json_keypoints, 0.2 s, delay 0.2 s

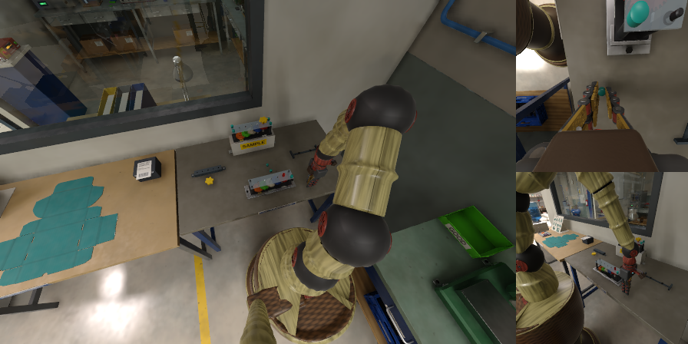R 406 -259 38, 0 0 -100, 100 -3 0, 13. Base. Camera 44 166 892, 51 -16 -84, -31 -95 0
{"arm": {"points": [406.0, -259.5, 157.9, 389.0, -258.5, 37.9, 422.2, -259.6, 37.8]}, "base": [0.0, 0.0, 0.000]}

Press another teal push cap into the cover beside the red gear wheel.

{"arm": {"points": [427.8, -230.9, 230.6, 417.1, -229.9, 110.7, 437.1, -230.6, 110.5]}, "base": [0.2, 0.1, 0.000]}
